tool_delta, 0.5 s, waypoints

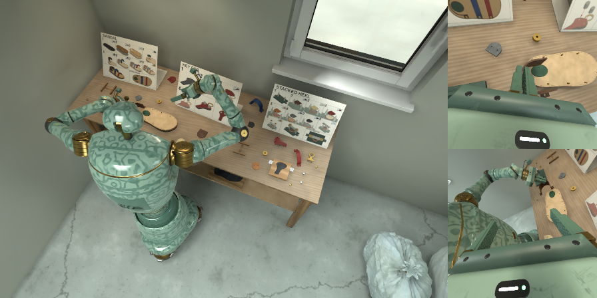R -244 1185 972, -85 52 7, 33 41 85, 110. L -594 1486 1146, 48 71 52, 72 1 -69, 4. Base. Camera 1589, -1 88 48, 100 1 0

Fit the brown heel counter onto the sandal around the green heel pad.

R500500500500500500500 L486530497491500508496 B500500500
